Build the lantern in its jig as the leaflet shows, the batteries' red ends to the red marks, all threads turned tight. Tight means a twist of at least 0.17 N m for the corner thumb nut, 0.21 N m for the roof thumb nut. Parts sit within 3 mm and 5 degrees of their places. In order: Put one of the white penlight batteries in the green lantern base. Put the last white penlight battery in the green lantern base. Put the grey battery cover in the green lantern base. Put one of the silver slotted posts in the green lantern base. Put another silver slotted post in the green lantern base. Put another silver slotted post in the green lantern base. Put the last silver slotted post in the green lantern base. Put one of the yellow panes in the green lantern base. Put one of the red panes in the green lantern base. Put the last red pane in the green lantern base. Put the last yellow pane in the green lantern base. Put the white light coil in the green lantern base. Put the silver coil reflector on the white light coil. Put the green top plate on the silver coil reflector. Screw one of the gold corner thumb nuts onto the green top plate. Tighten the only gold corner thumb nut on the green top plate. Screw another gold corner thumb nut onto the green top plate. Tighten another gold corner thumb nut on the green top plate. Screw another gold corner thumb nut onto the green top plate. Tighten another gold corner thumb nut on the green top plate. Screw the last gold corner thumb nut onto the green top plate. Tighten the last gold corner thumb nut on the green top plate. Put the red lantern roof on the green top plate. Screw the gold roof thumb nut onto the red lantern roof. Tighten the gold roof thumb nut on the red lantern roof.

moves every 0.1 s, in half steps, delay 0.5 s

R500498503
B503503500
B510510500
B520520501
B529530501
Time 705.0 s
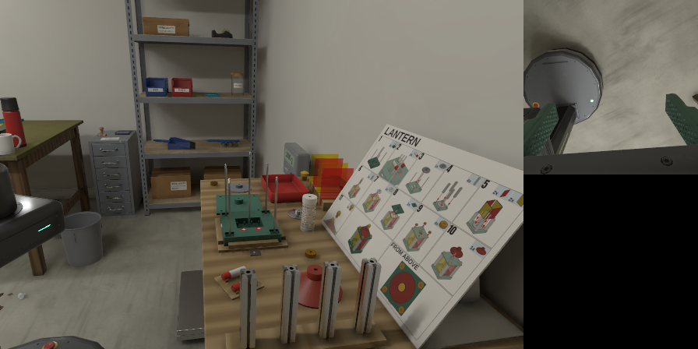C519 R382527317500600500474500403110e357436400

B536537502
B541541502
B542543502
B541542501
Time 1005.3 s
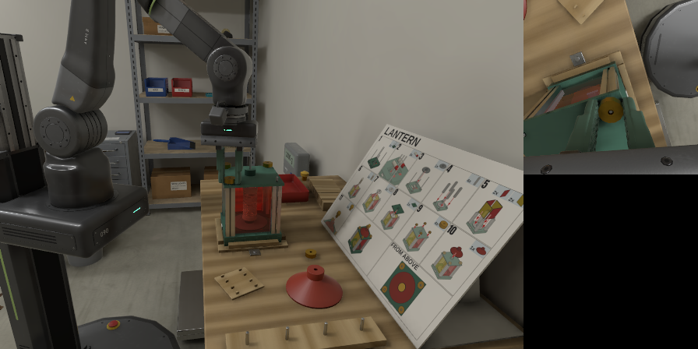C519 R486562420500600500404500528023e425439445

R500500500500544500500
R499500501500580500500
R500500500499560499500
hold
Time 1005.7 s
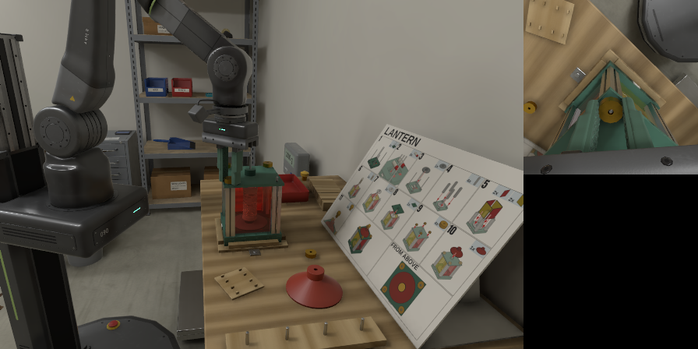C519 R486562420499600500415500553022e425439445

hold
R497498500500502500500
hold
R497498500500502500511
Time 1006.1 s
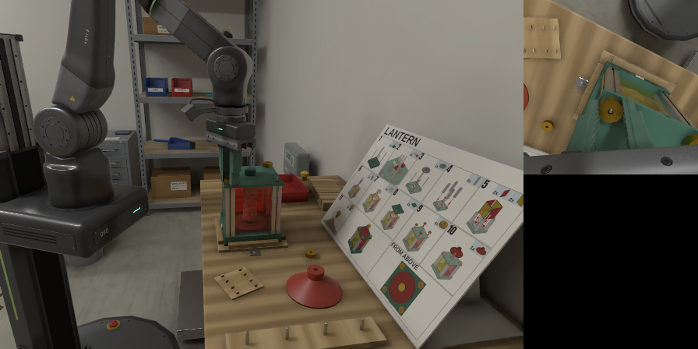C519 R486562420500600500438500579023e425439445

hold
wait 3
R500500500
R500500500
hold
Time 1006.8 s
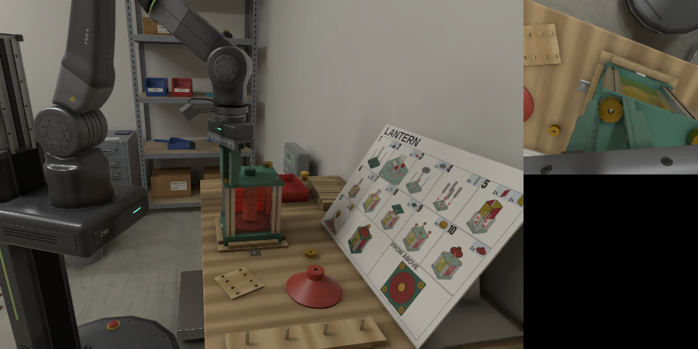C519 R486562420500600500442500581023e425439445

hold
R500472500500496500500
R504448499500488500505
R514454497501470499500
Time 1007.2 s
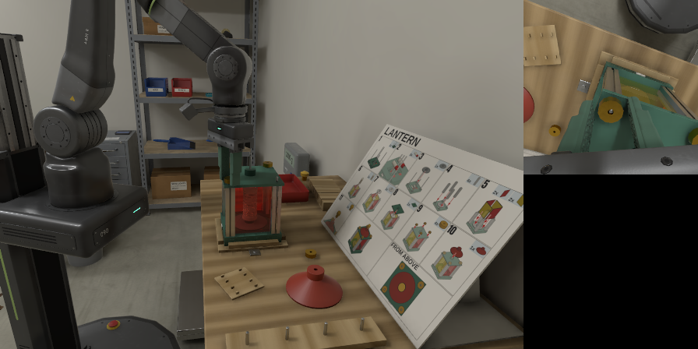C519 R486562420500600500442500582034e425439445

R527474496500450500500
R540492491500428500500
R547506490500410500500
R551512488500402500500
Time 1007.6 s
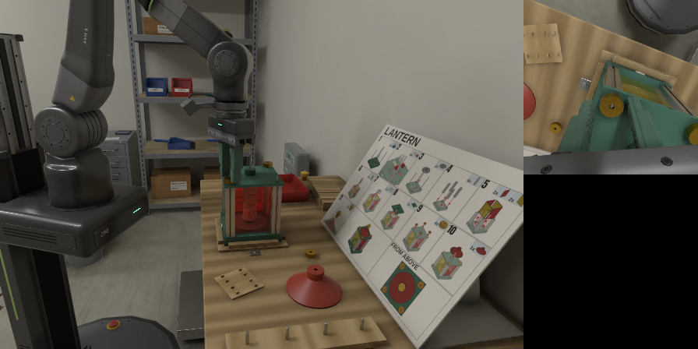C519 R487558420500600500440500580034e423438446

R552514490500400500500
R552514490500400500500
R549512490500400500500
R549512490501400499500
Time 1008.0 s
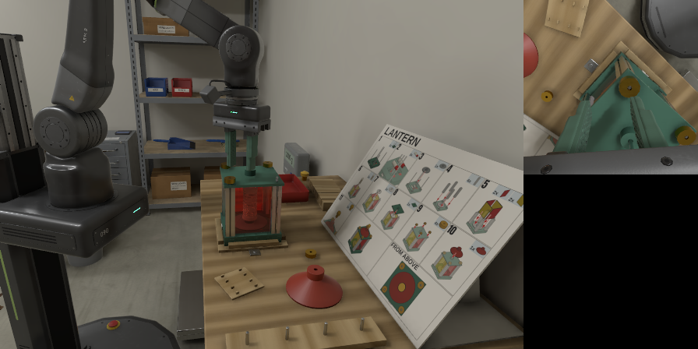C519 R494553419500600500412500547039e423438445

R551512488501400499500
R551512488500400500500
R549512490500400500500
R551512491500400500500
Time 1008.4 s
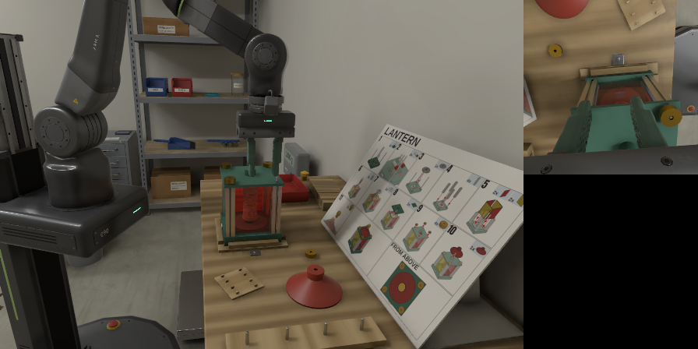C519 R507557416499600500407499464039e437444443

R549512490500402497500
R545518491500412497500
R538530493500424500500
R528562494500442500500
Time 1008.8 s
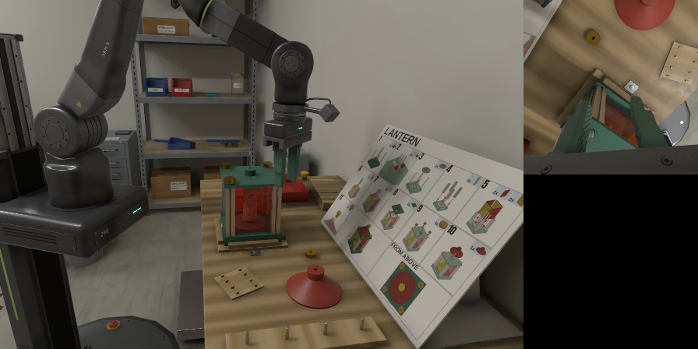C519 R519560414499600500458500409039e447450441

R518592496499462499500
R507600499499480499500
R500592500
R497570500
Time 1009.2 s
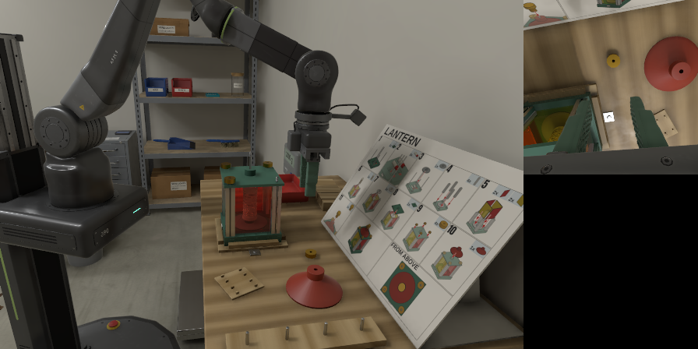C519 R528563412500600500517500401039e454454440

R497546500
R497520500
hold
R499498501
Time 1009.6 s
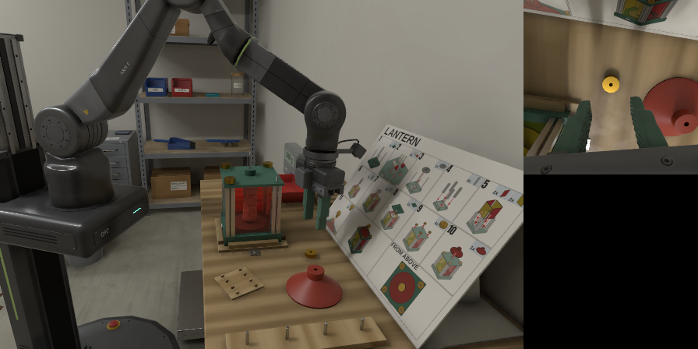C519 R532583411499600500541500409039e464464438

hold
hold
hold
R496516499
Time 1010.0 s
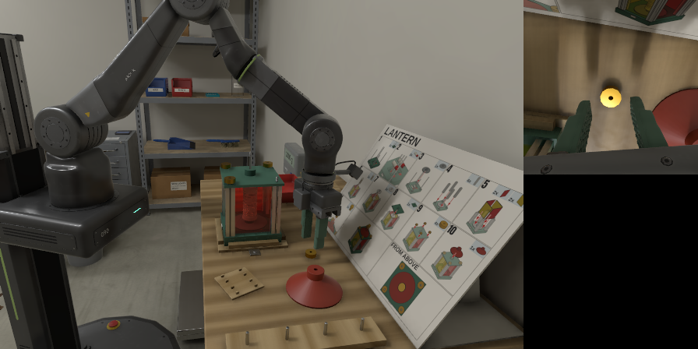C519 R532592411500600500541500409039e469469438

R496534499503502500500
R499538499
R499528499500500500476
R497516500
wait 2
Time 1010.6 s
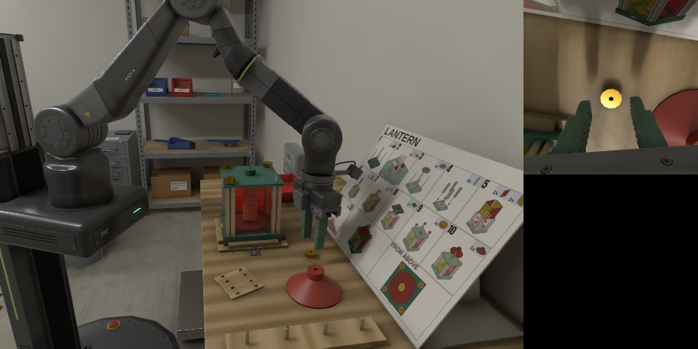C519 R531593411500600500541500409039e470470438

hold
hold
hold
R497472500
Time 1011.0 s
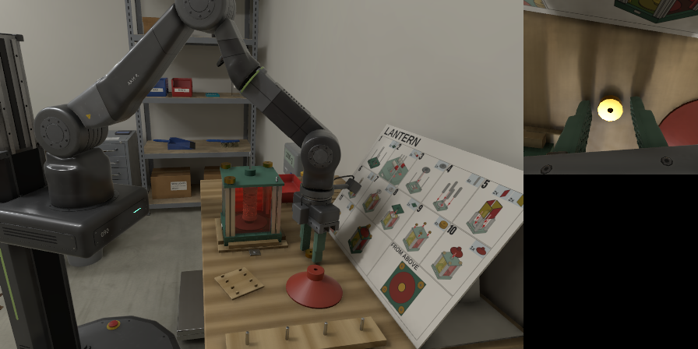C519 R531600411499600500540501408039e473474437

R497442500
R497412500
R500394500
R497386500500494500500
R494392503500486500500
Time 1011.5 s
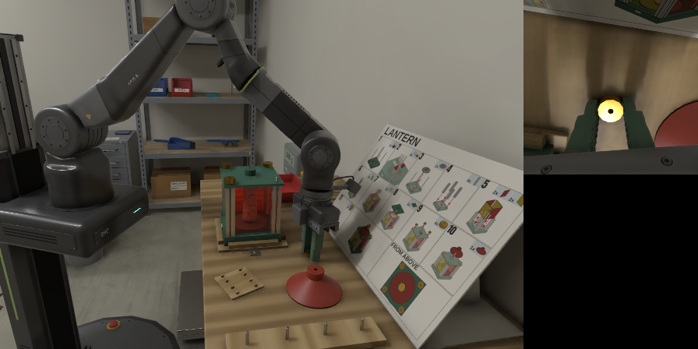C519 R531600411499600500540501408024e473474437

R487414507500468500500
R482438513500446500500
R476460516500428500500
R472472517500416500500
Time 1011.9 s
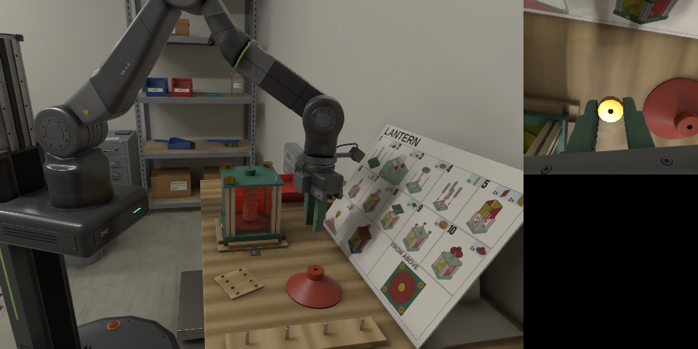C519 R531579411500600500541500409024e465465438

R469478520500408500500
R469478520500406500500
R469478520500406500500
R468478521500406500500
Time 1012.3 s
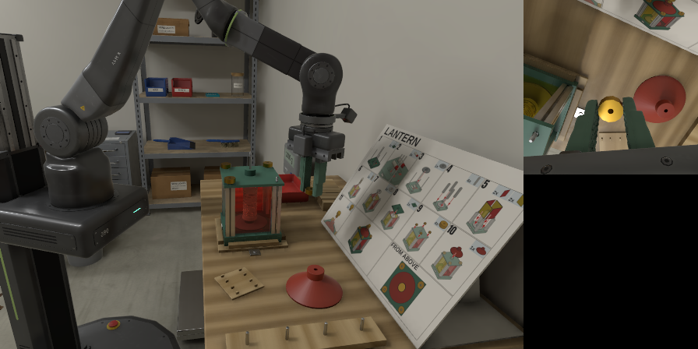C519 R528562413500600500567500426024e455456440

R468478521501408499500
R468478519501408499500
R469478517500406500500
R470478519500408500500
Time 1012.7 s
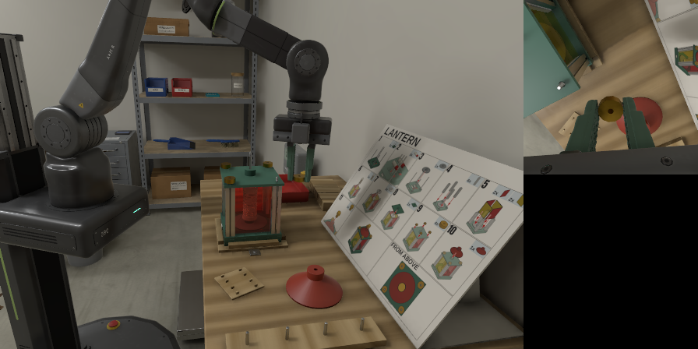C519 R522558417500600500599500486024e448451443

R473480519500418500500
R476484516500432500500
R482500510500452500500
R489518506500470500500
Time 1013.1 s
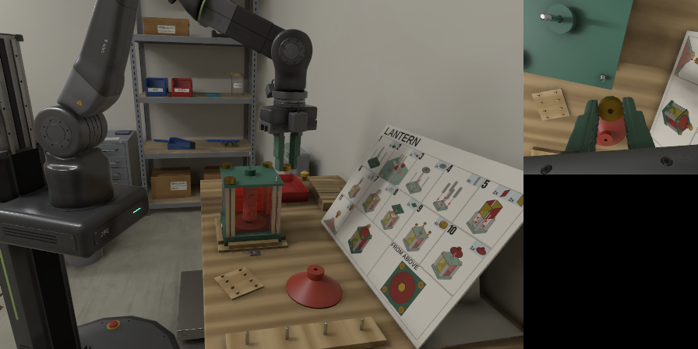C519 R515553421500600500584499554024e441446445

R494528503500484500500
R499530501
R499518501
R497506500
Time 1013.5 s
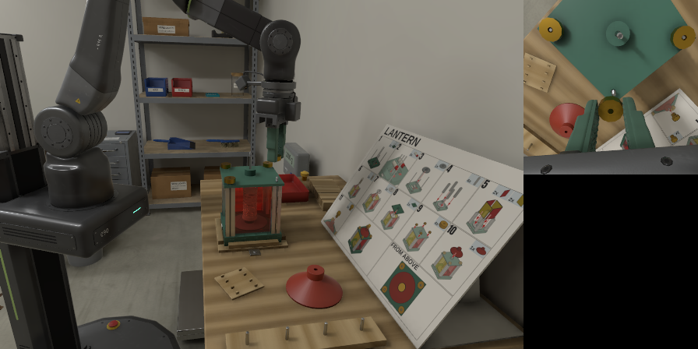C519 R510550425500600500541500591024e435443447

hold
R497498500
hold
hold
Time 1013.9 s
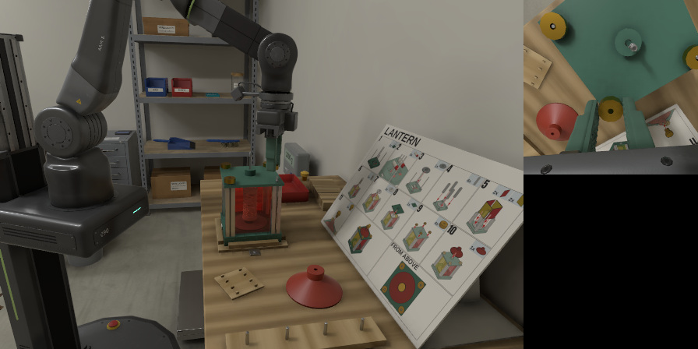C519 R509556426500600500531500595024e436444447

R507504499
R514510497
R511512497
R504510499
R500508500
R497508500
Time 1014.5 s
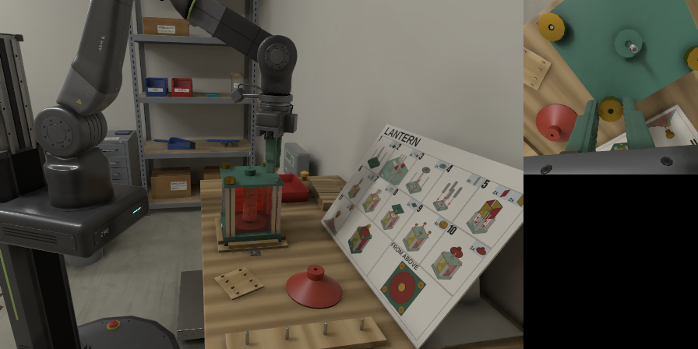C519 R509556426500600500531500595024e437444447

hold
hold
hold
hold
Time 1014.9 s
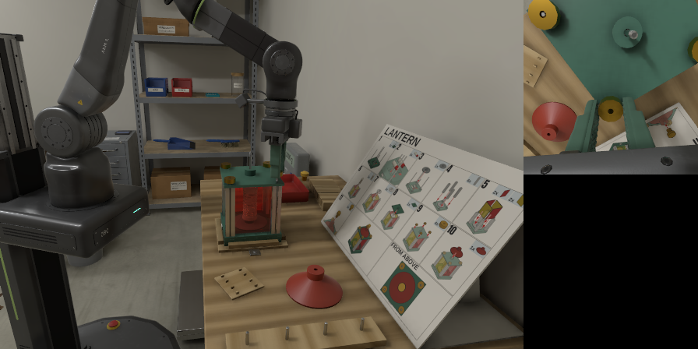C519 R512559425500600500531500595024e440445447

R500504500500502500500
R500508500500512500500
R497506500500548500500
R497502500500588500500
R497502500500606500500
R497502500500610500500
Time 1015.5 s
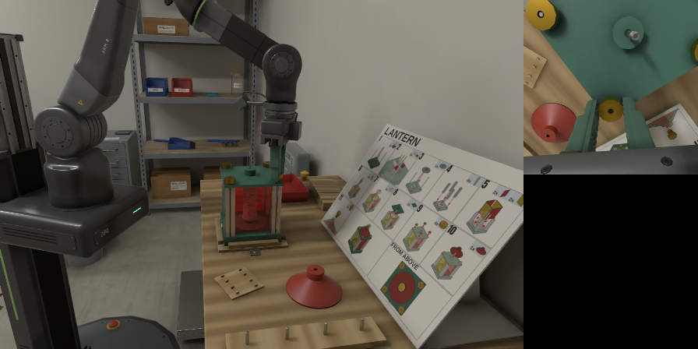C519 R512560425500600500531500595024e441446447

R499502501500610500500
R499502501500610500500
R499502501500610500500
R499502501500610500500
